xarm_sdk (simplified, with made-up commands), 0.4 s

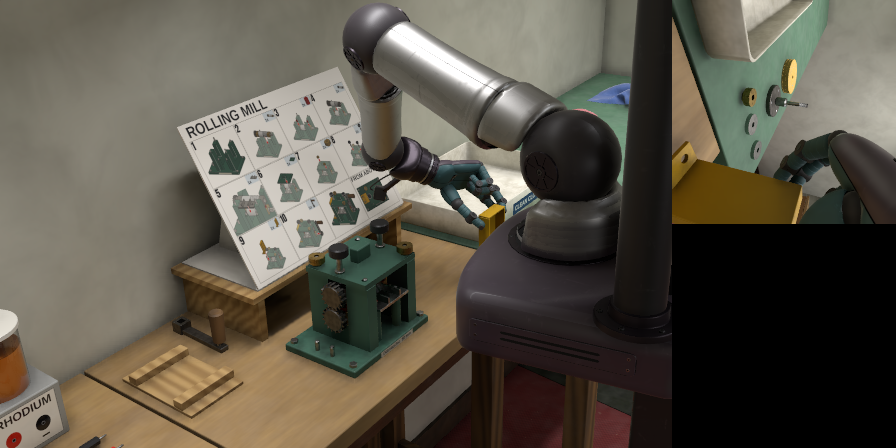R 320 -422 128, -78 12 -62, -16 -99 0, 53, tips 15 11 124, 24 79 125, 6 78 125, -10 41 57, -22 41 51. Camera -195 950 798, 48 -77 -42, -86 -50 -6
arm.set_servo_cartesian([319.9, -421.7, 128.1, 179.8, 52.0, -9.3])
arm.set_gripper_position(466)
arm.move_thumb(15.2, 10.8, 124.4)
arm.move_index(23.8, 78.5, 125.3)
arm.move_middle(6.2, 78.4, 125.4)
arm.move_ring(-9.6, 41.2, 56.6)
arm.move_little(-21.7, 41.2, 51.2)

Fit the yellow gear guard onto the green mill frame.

arm.set_servo_cartesian([323.5, -419.6, 143.1, 179.9, 52.1, -8.5])
arm.set_gripper_position(335)
arm.move_thumb(15.6, 32.8, 121.4)
arm.move_index(22.9, 67.3, 123.1)
arm.move_middle(5.5, 67.3, 122.2)
arm.move_ring(-10.6, 43.1, 55.7)
arm.move_little(-21.1, 40.4, 51.7)
